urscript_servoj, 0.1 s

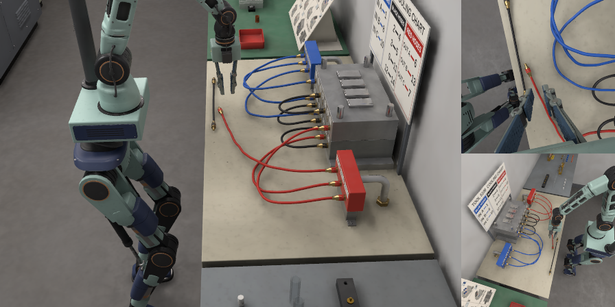R joints -3 13 17 127 -1 39 -76, 377 130 134, 1 6 -100, 99 10 1, 23. Torso joints 388. Base. Camera 384 -1483 1095, 0 79 -61, 100 -2 -3
servoj([-0.0471, 0.2225, 0.2951, 2.2183, -0.0181, 0.6860, -1.3229])
rq_move(212)
set_torso([0.388])
set_base([0.000, 0.000, 0.0000])

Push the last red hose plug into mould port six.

servoj([-0.0968, 0.2172, 0.3416, 2.2330, -0.0284, 0.6887, -1.3323])
set_base([0.000, 0.000, -0.0001])
